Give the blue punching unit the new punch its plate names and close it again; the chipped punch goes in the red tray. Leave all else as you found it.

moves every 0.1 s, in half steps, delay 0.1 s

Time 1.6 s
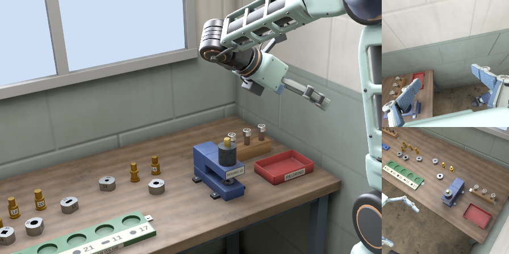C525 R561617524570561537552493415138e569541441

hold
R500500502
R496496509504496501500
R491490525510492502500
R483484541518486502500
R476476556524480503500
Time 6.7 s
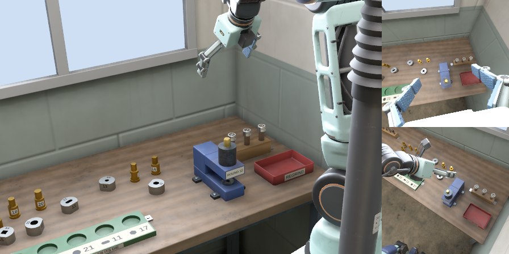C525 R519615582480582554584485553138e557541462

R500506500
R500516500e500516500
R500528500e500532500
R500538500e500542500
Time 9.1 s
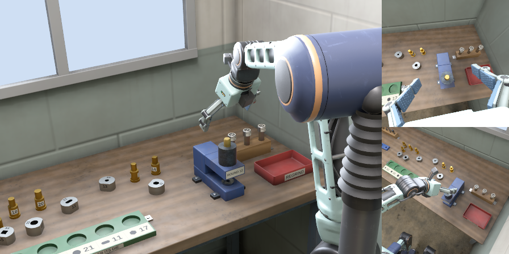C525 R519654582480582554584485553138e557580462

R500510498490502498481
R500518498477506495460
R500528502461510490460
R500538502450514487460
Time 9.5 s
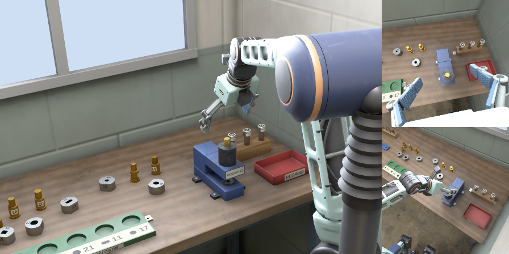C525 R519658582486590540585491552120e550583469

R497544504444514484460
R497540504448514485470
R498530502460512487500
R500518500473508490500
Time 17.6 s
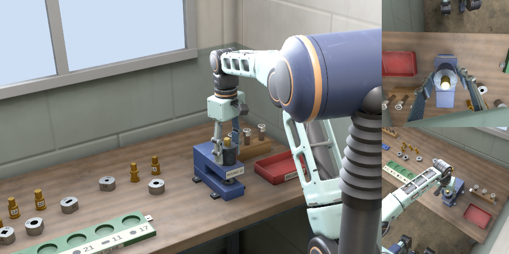C525 R520683584500600500411500455063e550600503

R500500500502612500500
R500500498502612502500
R500500500500614502500
R500500500500612502500
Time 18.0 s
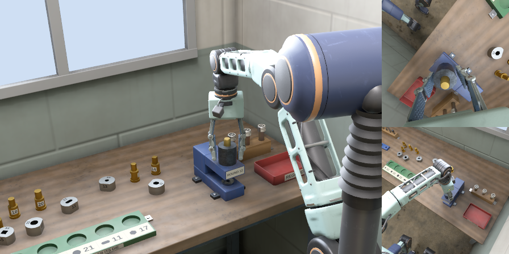C525 R520683584500600500404500527063e546600502

R498500500500612500500
R500500500502614500500
R500500500502614500500
R500500500502614500500
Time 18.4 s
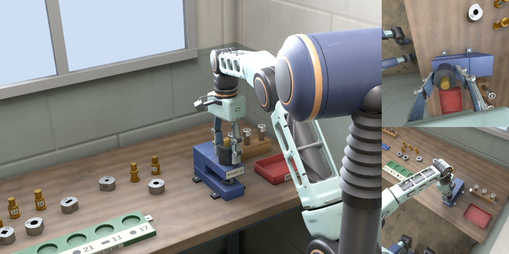C525 R520683584500600500467500594063e541600500

R500500500500614500500
R500500500500612500500
R500500500502612500500
R498500498502612500500
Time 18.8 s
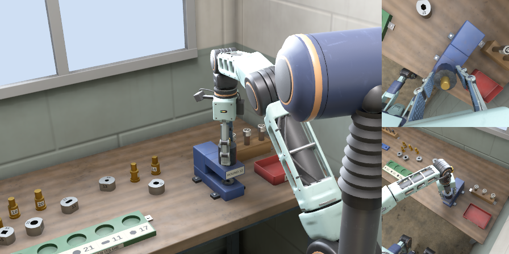C525 R520683585500600500540500592063e537601499

R500500498502614500500
R500500500502608500500
R500500500500576500500
R500500500500540500479
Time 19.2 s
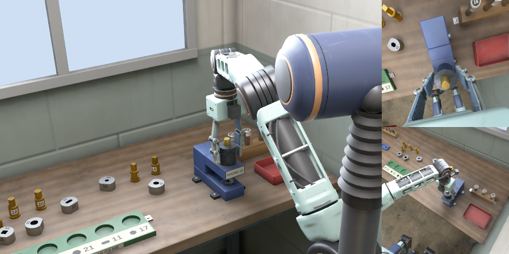C525 R520683584500600500595500531063e532603498

R500500502500516500500
R500500500
hold
hold
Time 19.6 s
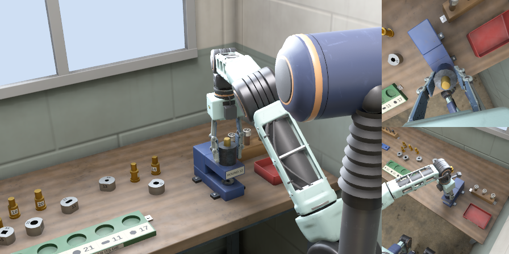C525 R520683584500600500597500524053e532603498

hold
hold
hold
R500500500500452500500
R500500500500404500500
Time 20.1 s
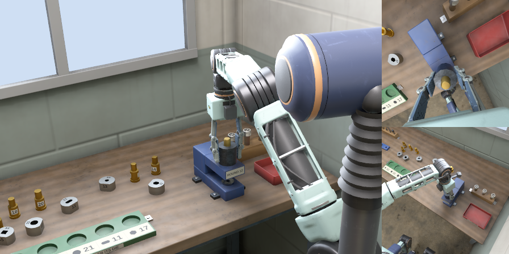C525 R520683584500600500593500537053e533603498

R500500500500388500500
R500500500498388500500
R500500500498388500500
R500500500498388500500
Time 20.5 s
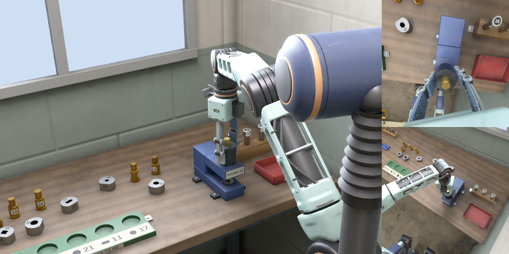C525 R520683584500600500544500590053e537601499

R500500500498386500500
R500500500498388500500
R500500500498388498500
R500500502498388498500
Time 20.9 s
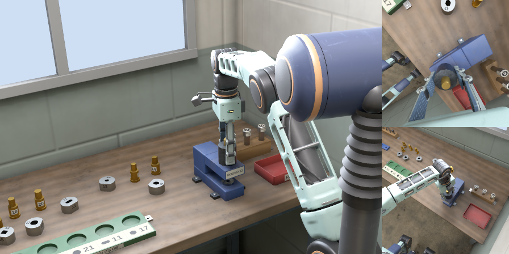C525 R520683584500600501461499592053e542599500

R500500502496386497500
R500500502496386497500
R500500502496386497500
R500500502498386498500
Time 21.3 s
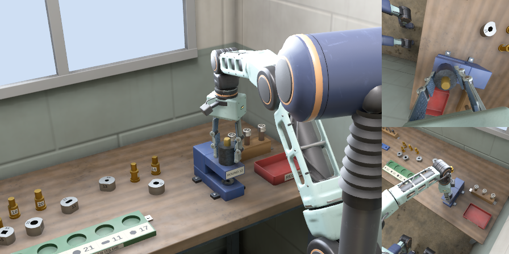C525 R520683584499600501405499532053e546599501

R500500502498386498500
R500500502499386496500
R500500502501388496500
R500500502500386498500
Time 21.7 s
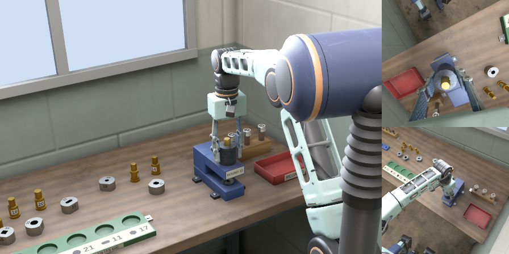C525 R520683584499600500414499449053e551600503

R500500502500386498500
R500500502500388498500
R500500500502388498500
R500502500502386498500
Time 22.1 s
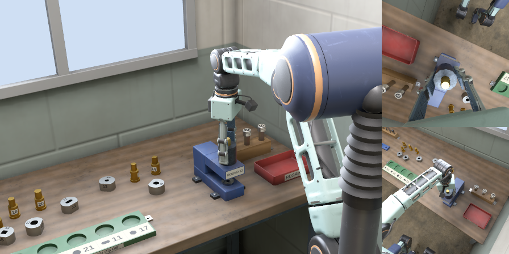C525 R520682584500600499492499400053e554600505

R500502500502386498500
R500502500500386498500
R500502500500388500500e527506510
R500502500500386500500
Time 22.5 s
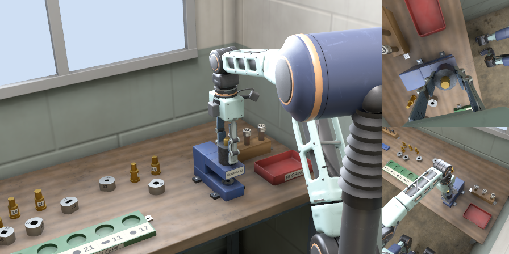C525 R520682584500600500570500428053e559601507

R500502500500386500500
R500502500500386500500
R500502500498386500500
R500502500498394498500
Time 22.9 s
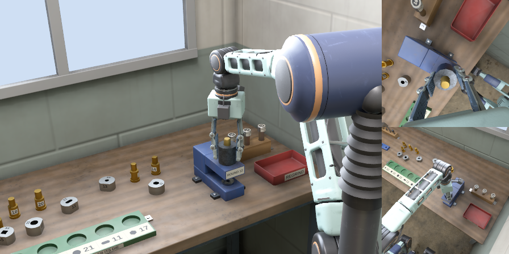C525 R520682584499600500600501506053e564603509

R500502500500426498500
R500502500500458498510
R500502500500484498500
hold
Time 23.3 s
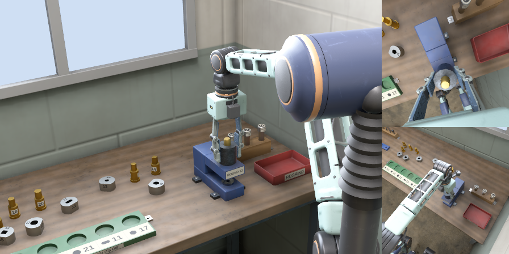C525 R520682584499600500591501542056e566604510

hold
hold
R500500500500500500500
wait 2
R500500500500548500500
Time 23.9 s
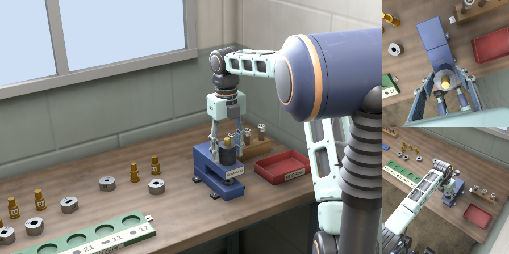C525 R520682584500600500590500543063e565604510

R500500500500594500500
R498498500502612500500
R500500500502614500500
R500500500500612502500
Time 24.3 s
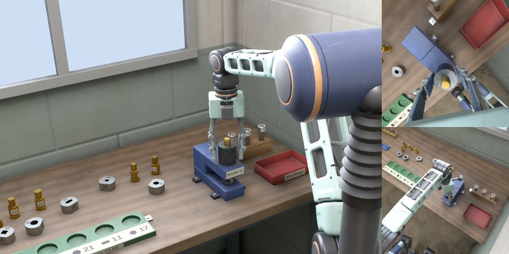C525 R520682584500600500598500478063e561602508

R500500502500614502500
R500500502500612500500
R500500500500612500500
R500500498502612500500
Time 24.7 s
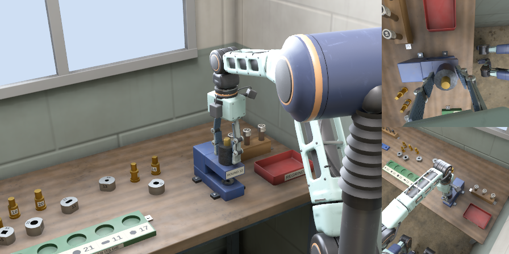C525 R520683584500600500538500408063e557601506

R500500498502614500500
R500498500500614500500
R500500502500612502500
R500500500500612500500
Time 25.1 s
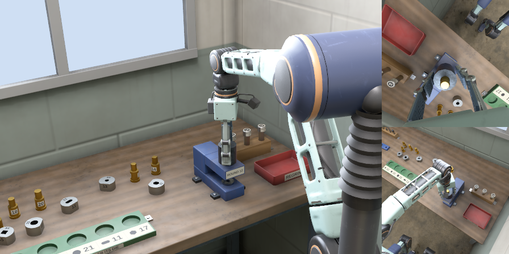C525 R520682584500600500464500407063e552600504

R500500500500612500500
R500500500502612500500
R500502500502614500500
R500500500502612500500
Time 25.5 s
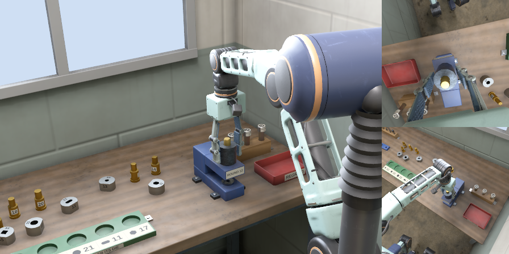C525 R520682584500600500403500475063e548600502

R500500500500614502500
R500500500500612502500
R500500500502612500500e487502495
R498500500502612500500
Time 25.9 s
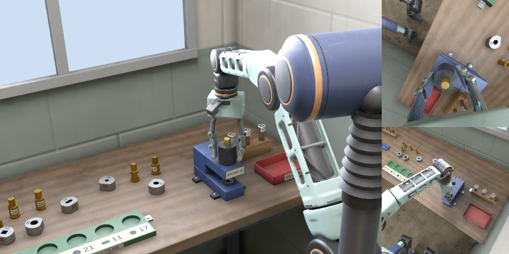C525 R520682584500600500417500556063e544600501

R500500500502614500500
R500500500500614502500
R500500500500612502500
R502500500502612500500
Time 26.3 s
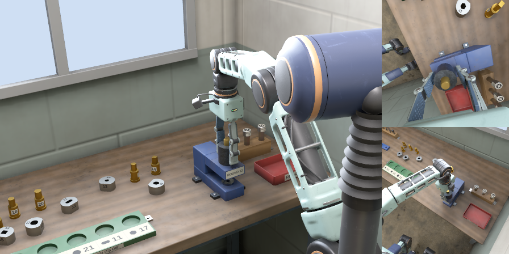C525 R520682584499600500488500599063e540601500

R500500500502614500500
R500500500500614500500
R500500500500612500500
R498500500502612500500
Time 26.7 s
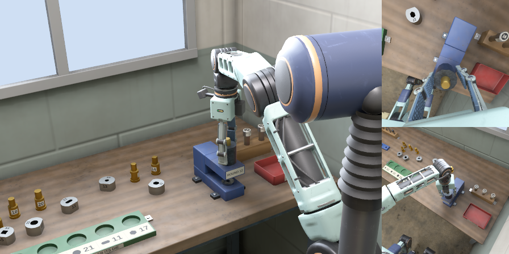C525 R520682585500600500567500574063e535602499

R500500500502606500500
R500500500500576500500
R500500500500540500479
R500500500500516500500
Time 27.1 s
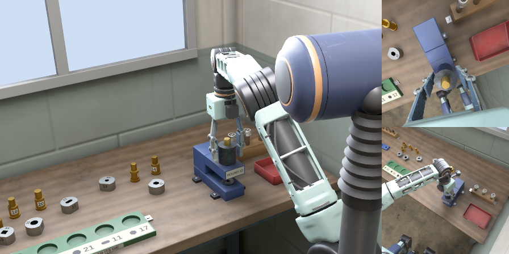C525 R520682585500600500596500528063e532603498

hold
hold
hold
hold
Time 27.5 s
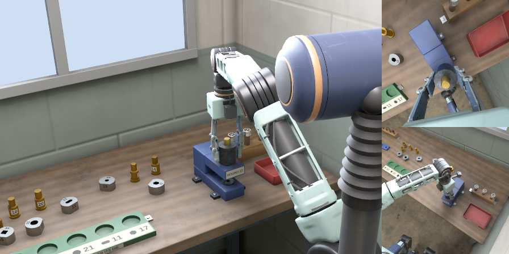C525 R520682585500600500597500524053e532603498

hold
hold
R500500500500452500500
R500500500500404500500
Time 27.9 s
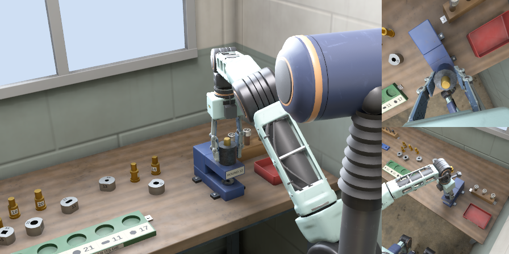C525 R520682584500600500588500547053e533603498

R500500500498388500500
R500500500498388500500
R500500500498386498500
R500502500498388500500
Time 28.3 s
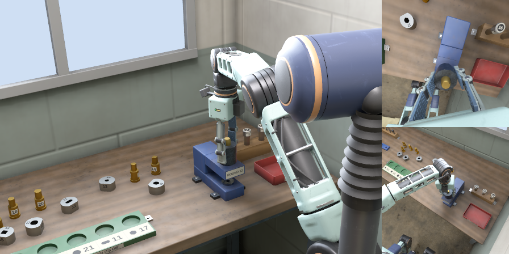C525 R520682584500600500534500594053e537601499

R502502500498386500500
R502502500498388500500
R502502500498386500500
R502502502498388498500
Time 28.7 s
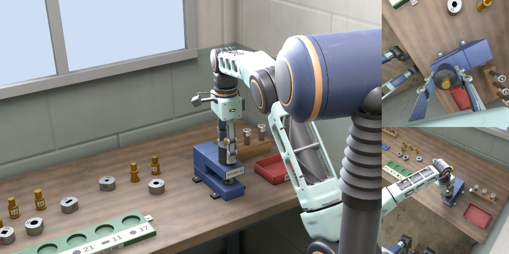C525 R520682584500600501452499588053e542600500

R500502502498386498500
R500502502498388498500
R500502502496386497500
R500502502498386498500
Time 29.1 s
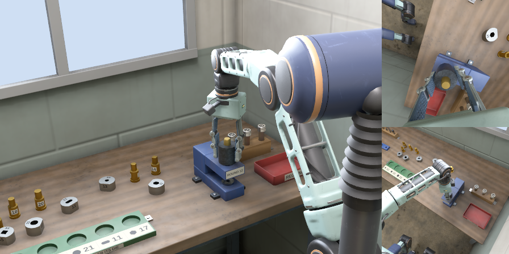C525 R520682584499600501402499521053e546600501

R500502502499388496500
R500502502501386496500
R500502502501388496500
R500502502500388498500
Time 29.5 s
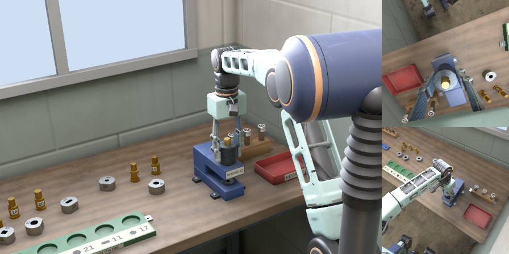C525 R520682584499600500420499441053e551600503

R500502502500386498500
R500502502501386496500
R498502502500388498500
R498502502500388498500
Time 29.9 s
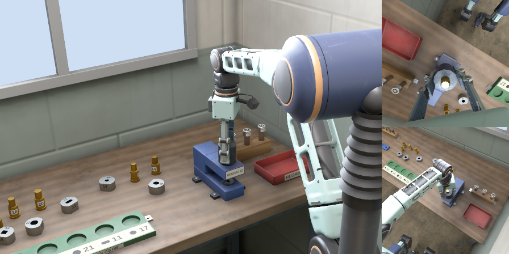C525 R520682584500600500502500400053e554601505

R498502502500386500500e527502510
R500502500500386500500
R500502500500388500500
R500502500500386500500
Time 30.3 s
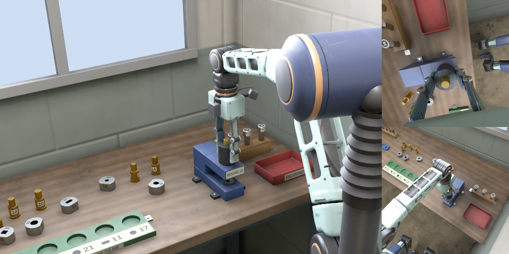C525 R520682584500600500577500436053e559601507

R500502500500386500500
R500502500498386500500
R500502500498386498500
R500502500500394498500
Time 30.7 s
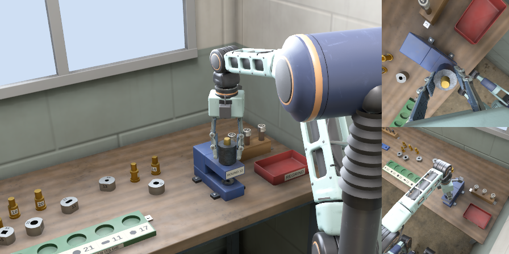C525 R520682584499600500600501505053e564603509

R500502500500426498500
R500502500500460498510
R500502500500484498500
hold
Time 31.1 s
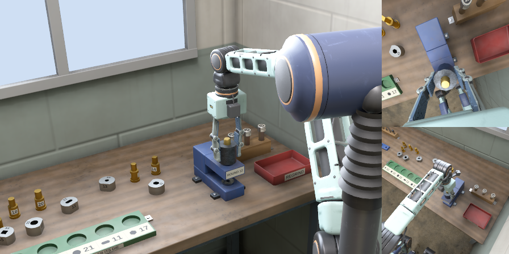C525 R520682584499600500591500542059e565603510

hold
hold
R500500500500500500500
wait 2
R500500500500548500500
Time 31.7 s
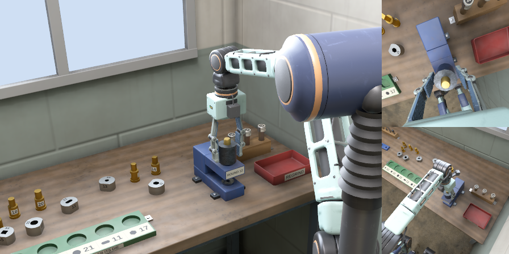C525 R520682584500600500593500538063e565603510

R500498500500594500500
R498498500500610500500
R500500500500612500500
R500500500502614500500
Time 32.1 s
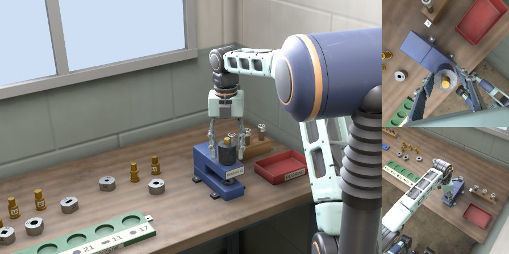C525 R520682584500600500590500457063e561602508

R500500500502614500500
R500500500500612502500
R500500500500612502500
R500500500500612500500
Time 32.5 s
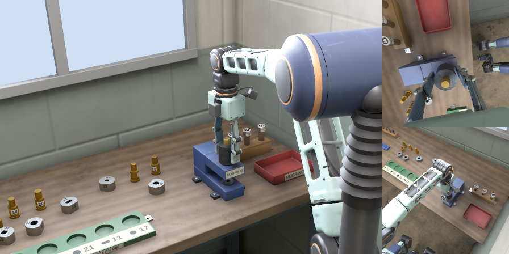C525 R520682584500600500527500404063e557600506

R500500500500612500500
R500500500502614500500
R500500500502614500500
R500500500500612500500
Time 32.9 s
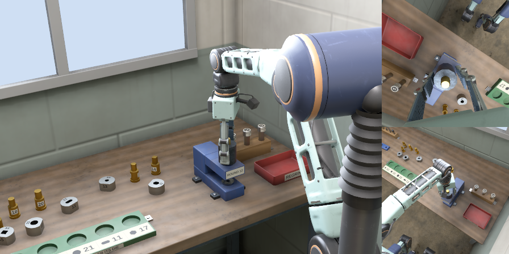C525 R520682584500600500455500411063e552600504

R500500502500612500500
R500500500500614500500
R500500498502612502500
R500500500502612502500
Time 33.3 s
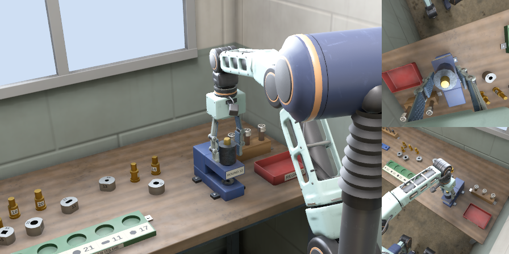C525 R520682584500600500401500485063e548600502

R500500500500614500500e487502495
R500500500500614500500
R500500500502614500500
R500500500502612500500
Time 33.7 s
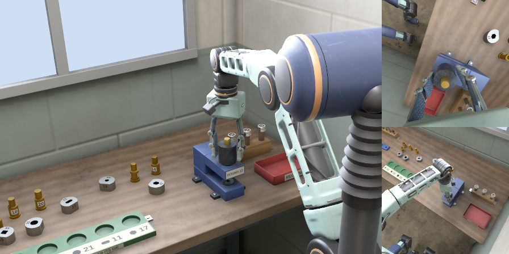C525 R520682584500600500424500565063e544600501

R500500500500612500500
R500500500500612502500
R500500500502614502500
R500500500502612500500
